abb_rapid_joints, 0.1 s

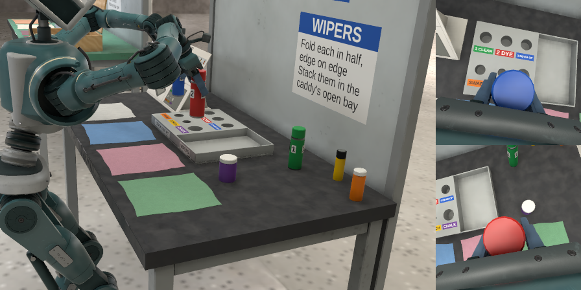R joints 125 53 -96 122 -89 86 -112, 442 -195 1134, 50 0 -87, 0 -100 0, 45. L joints 120 46 -105 108 -94 74 -121, 526 187 1094, 50 -2 -86, -6 -100 -1, 45. Torso joints 378. Base. Camera -146 -1536 1500, 41 84 -35, 91 -42 5
T_ROB_R: MoveAbsJ [125.0,53.4,-96.5,121.9,-88.8,86.3,-112.0], vmax, fine, tool0;
T_ROB_R: g_MoveTo 45.2;
T_ROB_L: MoveAbsJ [120.2,46.1,-105.2,107.8,-94.1,74.4,-121.1], vmax, fine, tool0;
T_ROB_L: g_MoveTo 44.6;
Set_torso [377.7];
Set_base [0.0,0.0,0.0];

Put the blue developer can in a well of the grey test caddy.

T_ROB_R: MoveAbsJ [125.0,53.4,-96.5,122.0,-88.8,86.3,-111.9], vmax, fine, tool0;
T_ROB_R: g_MoveTo 40.5;
T_ROB_L: MoveAbsJ [116.8,42.4,-105.8,100.8,-94.9,71.0,-125.1], vmax, fine, tool0;
T_ROB_L: g_MoveTo 39.6;
Set_base [0.0,-0.1,0.0];
